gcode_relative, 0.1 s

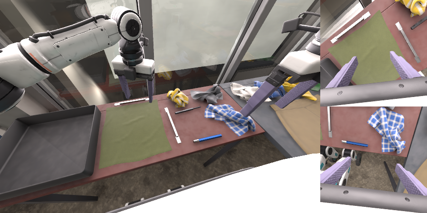R 277 -390 1024, 0 0 -100, 0 -100 0, 128. L 496 -14 954, 4 2 -100, -44 -90 -4, 93. Base. Head -14 49. Camera 146 -19 1277, 64 -16 -75, -25 -97 0

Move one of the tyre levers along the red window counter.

T2 G91 G1 X3.3 Y2.1 Z-0.8 A0.2 B-0.2 C-3.3 S85.8
